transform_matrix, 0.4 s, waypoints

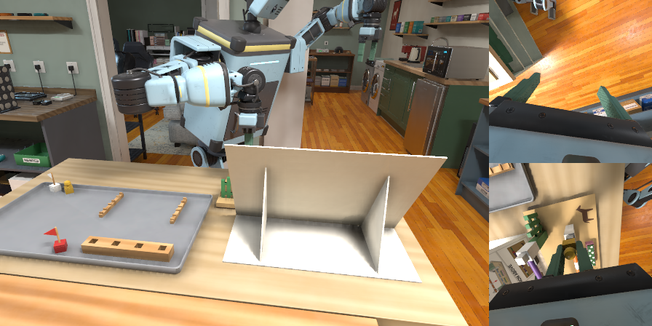R 330 -297 1000, 1 0 -100, -59 81 -1, 22. L 346 430 1230, 0 0 -100, 0 100 0, 110. Base. Camera 918 -953 1339, -62 67 -40, 73 68 1
right matrix: -0.811 -0.586 0.005 0.330 -0.586 0.811 -0.002 -0.297 -0.003 -0.005 -1.000 1.000; gripper: 0.022
left matrix: -1.000 -0.001 0.000 0.346 -0.001 1.000 -0.001 0.430 0.000 -0.001 -1.000 1.230; gripper: 0.110
base: 0.000 0.000 0.000

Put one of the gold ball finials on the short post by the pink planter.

right matrix: -0.816 -0.578 -0.003 0.328 -0.578 0.816 0.001 -0.298 0.001 0.003 -1.000 0.983; gripper: 0.000
left matrix: -1.000 0.000 0.000 0.347 0.000 1.000 0.000 0.430 0.000 0.000 -1.000 1.230
base: 0.001 0.000 0.000
